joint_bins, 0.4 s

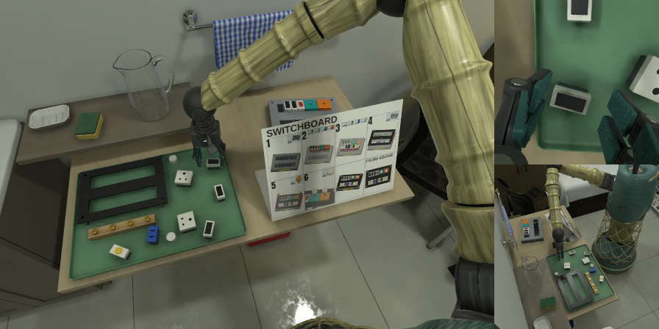R joints 130 34 25 101 -57 -51 -90, 754 -305 83, -1 0 -100, 81 59 -1, 60. Torso joints 562. Base. Camera 367 64 800, 31 -47 -82, -83 -55 0

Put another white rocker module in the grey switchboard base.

127 128 127 128 127 130 128 137 128 128 128 128
